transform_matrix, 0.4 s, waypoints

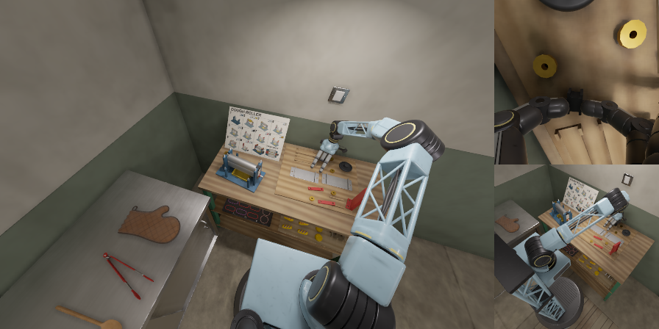R 893 -61 886, -1 0 -100, -94 35 0, 14, tips 0 -22 157, 30 119 162, 0 16 159, -30 118 163. Base. Head 17 52. Camera 13 248 1775, 59 17 -79, 29 -96 1
matrix: -0.353 -0.936 -0.006 0.893 -0.936 0.353 -0.005 -0.061 0.006 0.004 -1.000 0.886; gripper: 0.014; thumb: 0.000 -0.022 0.157; index: 0.030 0.119 0.162; middle: 0.000 0.016 0.159; ring: -0.030 0.118 0.163
base: 0.000 0.000 0.000
head: 0.289 0.901

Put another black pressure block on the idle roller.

matrix: -0.384 -0.923 -0.005 0.881 -0.923 0.384 -0.006 -0.035 0.007 0.002 -1.000 0.918; gripper: 0.001; thumb: 0.000 -0.016 0.155; index: 0.030 0.106 0.170; middle: 0.000 0.008 0.157; ring: -0.030 0.105 0.171
head: 0.287 0.901
